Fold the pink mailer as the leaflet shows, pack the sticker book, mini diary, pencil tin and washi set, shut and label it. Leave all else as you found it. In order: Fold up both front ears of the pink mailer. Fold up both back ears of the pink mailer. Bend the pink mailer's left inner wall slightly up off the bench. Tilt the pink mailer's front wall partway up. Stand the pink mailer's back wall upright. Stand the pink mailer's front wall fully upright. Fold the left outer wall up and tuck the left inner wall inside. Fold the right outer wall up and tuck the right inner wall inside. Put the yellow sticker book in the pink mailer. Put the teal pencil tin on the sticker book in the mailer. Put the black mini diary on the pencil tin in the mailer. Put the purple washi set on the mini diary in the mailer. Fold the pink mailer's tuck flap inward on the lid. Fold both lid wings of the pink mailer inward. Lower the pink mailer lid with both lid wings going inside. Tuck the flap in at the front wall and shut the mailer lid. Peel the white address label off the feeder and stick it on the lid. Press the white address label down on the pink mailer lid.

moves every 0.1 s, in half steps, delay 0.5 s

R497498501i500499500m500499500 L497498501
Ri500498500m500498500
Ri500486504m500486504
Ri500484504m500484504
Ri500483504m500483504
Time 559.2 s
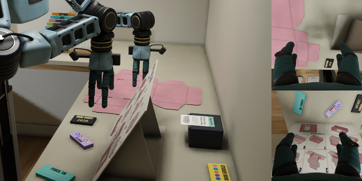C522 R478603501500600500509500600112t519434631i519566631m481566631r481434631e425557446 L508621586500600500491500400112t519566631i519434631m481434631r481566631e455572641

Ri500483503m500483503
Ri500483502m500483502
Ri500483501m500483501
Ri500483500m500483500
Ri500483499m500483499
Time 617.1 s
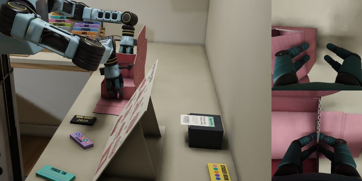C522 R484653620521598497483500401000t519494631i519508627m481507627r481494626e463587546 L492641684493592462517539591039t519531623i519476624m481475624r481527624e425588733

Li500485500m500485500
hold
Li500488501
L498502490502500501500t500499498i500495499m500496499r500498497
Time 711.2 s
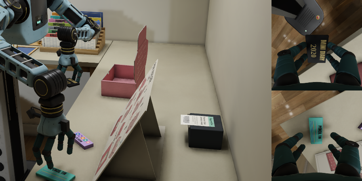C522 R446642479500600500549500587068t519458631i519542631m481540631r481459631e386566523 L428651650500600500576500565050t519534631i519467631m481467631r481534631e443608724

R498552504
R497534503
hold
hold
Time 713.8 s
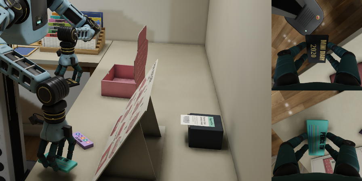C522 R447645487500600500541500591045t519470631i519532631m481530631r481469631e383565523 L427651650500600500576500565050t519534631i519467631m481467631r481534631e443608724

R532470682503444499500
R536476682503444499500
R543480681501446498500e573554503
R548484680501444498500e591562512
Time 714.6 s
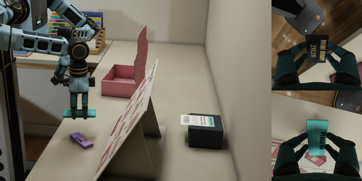C522 R457634540500600499486501599045t519470631i519532631m481530631r481469631e382563523 L427651650500600500576500565050t519534631i519467631m481467631r481534631e443608724

R548488678499446497500
R548490678502446496500
R548492680501444498500
R546494679501444498500
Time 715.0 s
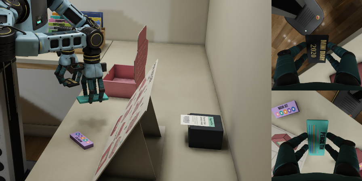C522 R466632572501600499453501588045t519470631i519532631m481530631r481469631e404575527 L428651650500600500576500565050t519534631i519467631m481467631r481534631e443608724

R546498679500444500500
R544500679500446500500
R543502676502446501500
R542504673502448501500
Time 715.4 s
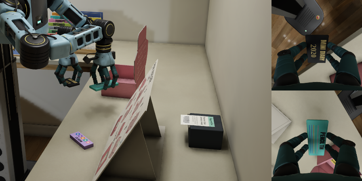C522 R475631601502600499429502570045t519470631i519532631m481530631r481469631e426583542 L428651650500600500576500565050t519534631i519467631m481467631r481534631e443608724

R538504657502454501500
R531502629502460501500
R522502590502472501500
R512500551
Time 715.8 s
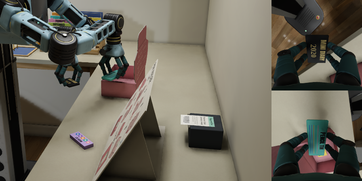C522 R482631630501600499411501545045t519470631i519531631m481530631r481469631e442585565 L428651650500600500576500565050t519534631i519467631m481467631r481534631e443608724

hold
hold
R498500499501500498500
R499500497501500498500
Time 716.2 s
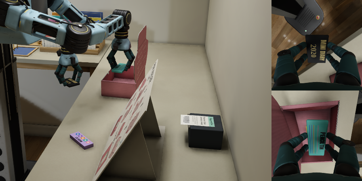C522 R488631651499600499403500524045t519470631i519531631m481530631r481469631e448583583 L428651650500600500576500565050t519534631i519467631m481467631r481534631e443608724

hold
R498504499
R501526498
R503556497
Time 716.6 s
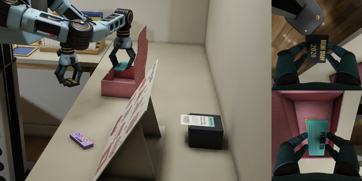C522 R489631655500600500402500520045t519470631i519531631m481530631r481469631e449581590 L428651650500600500576500564050t519534631i519467631m481467631r481534631e443608724

R504586495
R506602496
R504598495
R503578497
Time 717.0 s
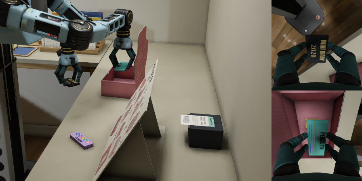C522 R489632655500600500402500520045t519470631i519531631m481530631r481469631e449582590 L428651650500600500576500565050t519534631i519467631m481467631r481534631e443608724

R501548498
R498524499
hold
hold
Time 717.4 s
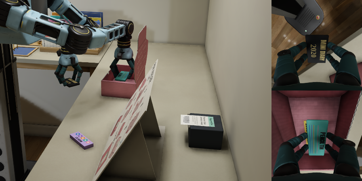C522 R490648654500600500402500520045t519470631i519531631m481530631r481469631e447587592 L428651650500600500576500565050t519534631i519467631m481467631r481534631e443608724

hold
Rt500505499i500492498m500492498r500508498
Rt500501500i500501500m500501500r500501500
R498500499t500498500i500502500m500502500r500498500
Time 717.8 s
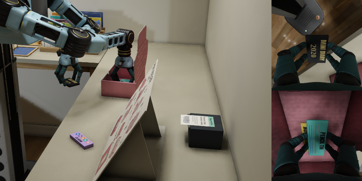C522 R491654654500600500402500520045t519470631i519531631m481530631r481469631e446590593 L428651650500600500576500565050t519534631i519467631m481467631r481534631e443608724

Rt500496500i500504500m500504500r500495500
Rt500490500i500508500m500508500r500490500
Rt500489500i500508500m500509500r500489500
Rt500489500i500505500m500506500r500490500
Rt500494500i500501500r500494500
R496482498t500500501r500500501
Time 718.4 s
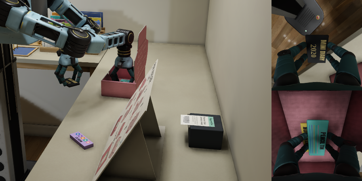C522 R491654654500600500402500520048t519469631i519534631m481533631r481468631e446590593 L428651650500600500576500565050t519534631i519467631m481467631r481534631e443608724

R494452499t500503500r500502500
R488412497500502500500r500503500
R482376490501506498500
R475378456500524496500
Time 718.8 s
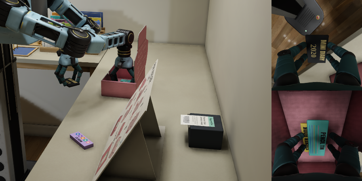C522 R491654654500600500402500520067t519458631i519541631m481540631r481458631e446590593 L428651650500600500576500565050t519534631i519467631m481467631r481534631e443608724

R467412407500550489500
R461454360501574487500
R458484333502590490500
R456500321502596496500
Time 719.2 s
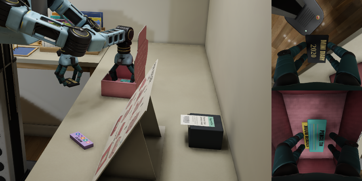C522 R490646654500600500402500520064t519460631i519540631m481540631r481459631e447586590 L428651650500600500576500565050t519534631i519467631m481467631r481534631e443608724

R456508321503598503500
R458512322503598508500
R461514321502598510500
R461516321502598510500
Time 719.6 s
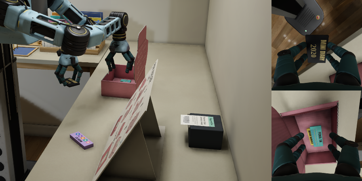C522 R485632640507600500412506546064t519460631i519540631m481540631r481459631e444585569 L428651650500600500576500565050t519534631i519467631m481467631r481534631e443608724

R459516320503598508500
R459516320503598508500
R459516320502598505500
R458518322500596504500
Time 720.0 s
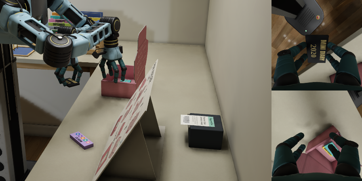C522 R479633611506600500448503585064t519460631i519540631m481540631r481459631e429586547 L428651650500600500576500565050t519534631i519467631m481467631r481534631e443608724

R457518324499596502500
R455516328497594501500
R458514333497594501500
R462514348497584501500
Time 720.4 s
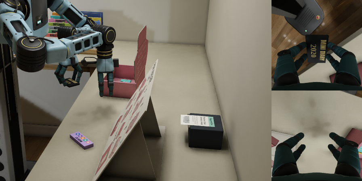C522 R472636582501600501500499600064t519460631i519540631m481540631r481459631e410582531 L427651650500600500576500565050t519534631i519467631m481467631r481534631e443608724

R468510373498570499500
R477506409498550499500
R485502450
hold
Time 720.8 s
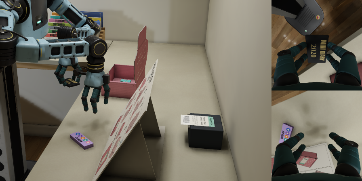C522 R467639557500600501546499589064t519460631i519540631m481540631r481459631e397575525 L427651650500600500576500565050t519534631i519467631m481467631r481534631e443608724

hold
hold
hold
R492518494500498500500t500503500i500496500m500496500r500504500
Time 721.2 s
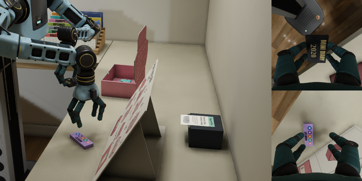C522 R461641535500600501578499562064t519460631i519540631m481540631r481459631e387568523 L427651650500600500576500565050t519534631i519467631m481467631r481534631e443608724

R485536485500496500500t500507500i500490500m500490500r500510500
R481558479500494500500t500503500i500496500m500496500r500504500
R483570479498494499500t500499500i500501500m500501500r500499500
R486568487t500497500r500497500
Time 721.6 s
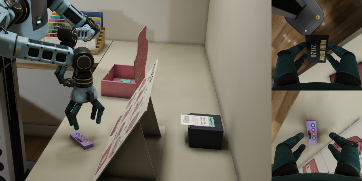C522 R460641532500600500582500558064t519460631i519540631m481540631r481459631e386567523 L428651650500600500576500565050t519534631i519467631m481467631r481534631e443608724

R492556494t500498500m500503500r500497500
R494534499500498500500
R497516501
hold
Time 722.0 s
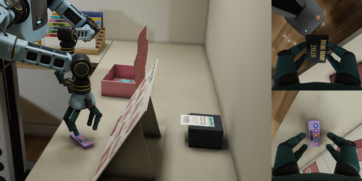C522 R458649529500600500580500560055t519464631i519535631m481535631r481465631e386568523 L427651650500600500576500565050t519534631i519467631m481467631r481534631e443608724

hold
hold
Rt500506500i500494500m500494500r500506500 L522484505504512502500e517482501
Rt500512500i500488500m500488500r500512500 L548468510505524504500e540452504
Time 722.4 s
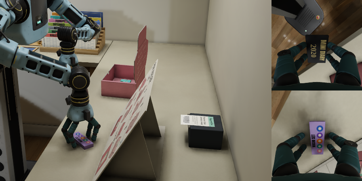C522 R457657528500600500579500561060t519462631i519538631m481538631r481462631e387571523 L428651650500600500576500565050t519534631i519467631m481467631r481534631e443608724

Rt500512500m500488500 L584450513505538504500e552430512
Rt500512500i500488500m500488500r500512500 L611438511501550507500
Rt500512500i500488500m500488500r500512500 L631430509498558505500
R497496503t500510500i500488500m500489500r500512500 L642428510496562505500
R497476503t500502499i500494498m500495498r500504499 L649436509495564502500
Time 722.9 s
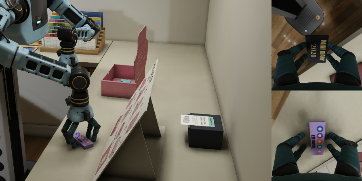C522 R457657528500600500579500561056t519464631i519536631m481536631r481463631e387571523 L429650650500600501578500562050t519534631i519467631m481467631r481534631e445606724

R497452501t500505497i500487496m500489496r500509497 L653448510494566499500
R499432502t500509495i500482493m500483493r500514494 L652466512495566496500
R497428503i500484495m500485495 L647480514496562494500
R498446504t500510497i500485495 L625490513497552492500
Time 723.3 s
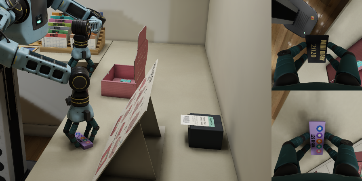C522 R458657528500600500579500561033t519477631i519526632m481525631r481475631e387571523 L444642652497600503591502542050t519534631i519467631m481467631r481534631e451596726

L600494511497540492500
L562498508499526493500
hold
hold
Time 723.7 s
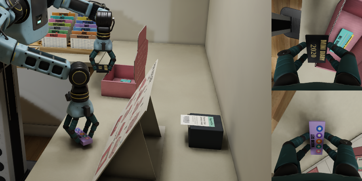C522 R457649528500600500579500561031t519477630i519524631m481523631r481476631e385567523 L472633653496600501600504503050t519534631i519467631m481467631r481534631e456585726

hold
hold
hold
hold
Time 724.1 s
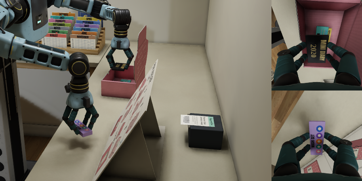C522 R457645528500600500579500561031t519477630i519524631m481523631r481476631e384566523 L488632654499600500598501481050t519534631i519467631m481467631r481534631e458582725

L501524503
L504550502
L508578501
L508592501
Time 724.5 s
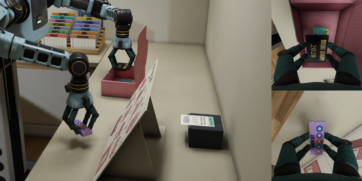C522 R457644528500600500579500561031t519477630i519524631m481523631r481476631e384566523 L488632654500600500598500480050t519534631i519467631m481467631r481534631e458582725

L506586501
L504568500
L504542502
hold
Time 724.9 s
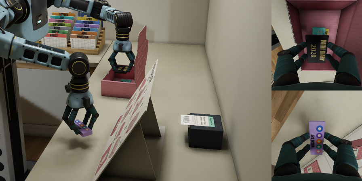C522 R457645528500600500579500561031t519477630i519524631m481523631r481476631e384566523 L489636654500600500598500480050t519534631i519467631m481467631r481534631e457583724

hold
hold
hold
R505494533500484500500 Lt500495499i500509498m500507499r500493499
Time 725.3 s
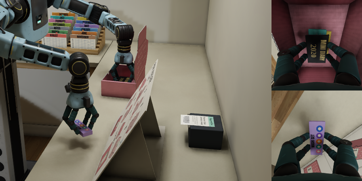C522 R457645528500600500579500561031t519477630i519524631m481523631r481476631e384566523 L490651654500600500598500480050t519534631i519467631m481467631r481534631e456589722

R512490567500468500500 Lt500499500i500499500m500499500r500499500
R522484608500446500500 Lt500502500i500498500m500498500r500502500
R530482640500428500500 L497496503t500504500i500496500m500496500r500504500
R534480661500418500500 L494470504t500509500i500491500m500491500r500509500
R536478671500412500500e584558524 L491438505t500509500r500509500
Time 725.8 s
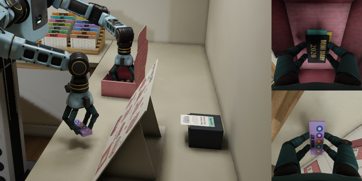C522 R457645528500600500579500561031t519477630i519524631m481523631r481476631e384566523 L491651654500600500598500480050t519534631i519467631m481467631r481534631e456590722

R537476675501410498500 L489402519t500505500i500494500m500494500r500506500
R537476675499410497500 L489386541m500498500r500502500
R538476678499410497500 L495408585
R538474678499410497500 L503444628
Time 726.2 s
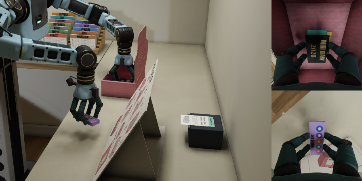C522 R462642549500600500552500586031t519477630i519524631m481523631r481476631e391572524 L490650654500600500598500480059t519538631i519463631m481463631r481538631e456589722

R538476678500408496500 L511476660
R538476678500408496500 L513492674e441472620
R538478676500410496500 L513498674
R540480677499410497500 L511498664
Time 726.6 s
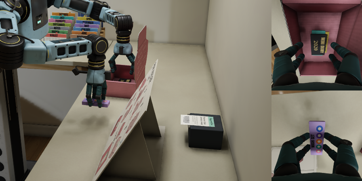C522 R468639573500600500510500599031t519477630i519524631m481523631r481476631e403579528 L489636658501600500598499480070t519543631i519457631m481457631r481543631e456585726

R541484675500410500500 L509498639
R542486673500410500500 L506498610
R542488669501412503500 L504500570
R540490662502416501500 L500500535
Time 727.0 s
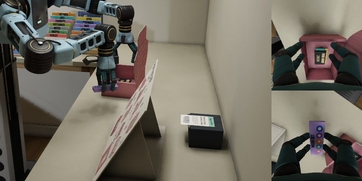C522 R476635605502600500454501589031t519477630i519524631m481523631r481476631e427588546 L492632686500600500598499480070t519543631i519457631m481457631r481543631e447580749

R536490638502428501500
R527492608500442500500
R514494567501464498500
R505498533503482499500
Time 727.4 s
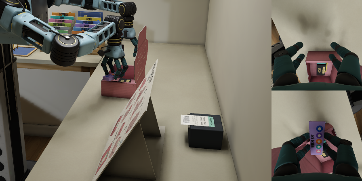C522 R483633634501600499416501555031t519477630i519524631m481523631r481476631e443587569 L493632706500600499598500480070t519543631i519457631m481457631r481543631e438576759

hold
hold
hold
hold
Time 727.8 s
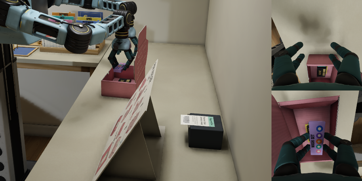C522 R488632654500600499402500522031t519477630i519524631m481523631r481476631e448582589 L493632707500600500598500480070t519543631i519457631m481457631r481543631e438576760

hold
R499498497
R498498495 L498498495
R499498493
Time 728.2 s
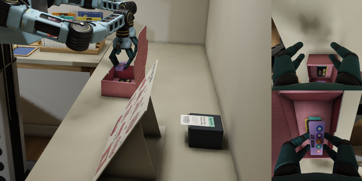C522 R488632655500600500402500519031t519477630i519524631m481523631r481476631e448582590 L493632707500600500598500480070t519543631i519457631m481457631r481543631e438576760

hold
hold
L496498498
hold
hold
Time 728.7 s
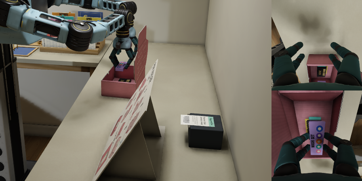C522 R488632655500600500402500520031t519477630i519524631m481523631r481476631e448582589 L493632707500600500598500480070t519543631i519457631m481457631r481543631e438576760

R499522497
R502546496
R506570496
R507580494
R507574494
R504560495
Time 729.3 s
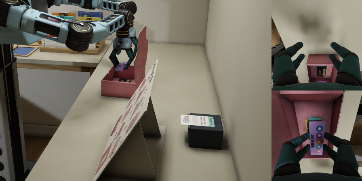C522 R488632655500600500402500520031t519477630i519524631m481523631r481476631e448582589 L493632707500600500598500480070t519543631i519457631m481457631r481543631e438576760

R502538496
hold
hold
hold
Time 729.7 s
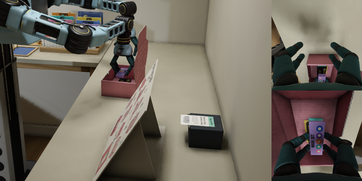C522 R490641654500600500402500520031t519477630i519524631m481523631r481476631e447586590 L493632707500600500598500480070t519543631i519457631m481457631r481543631e438576760

Rt500507499i500488496m500489497r500511497 L503482493502478510500t500493500i500506500m500506500r500494500
Rt500502500i500496499m500496499r500504499 L511466485504454521500t500487500i500512500m500512500r500488500
Rt500499500i500501500m500501500r500499500 L519444476506424536500i500512500m500512500r500488500
R499496497t500497500i500503500m500503500r500497500 L522428470508402547500t500488500i500512500m500512500r500488500e569484428
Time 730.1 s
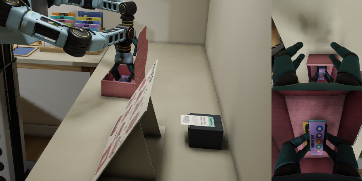C522 R490649654500600500402500520031t519477630i519524631m481523631r481476631e446588591 L493632707500600500598500480070t519543631i519457631m481457631r481543631e438576760

R494470499t500495500i500505500m500505500r500495500 L523418467508388556500t500498500i500503500m500503500r500497500e570458424
R490440498499496497500t500491500i500509500m500510500r500492500 L524412465509382559500t500492499i500512498m500512498r500488498e563440427
R485406485501480494500t500493500i500507500m500508500 L524408465508378560500t500498500i500503500m500503500r500497500e551438433
R482392466499456488500r500496500 L523406467508376560500t500492498i500513497m500513497r500487497e544442439
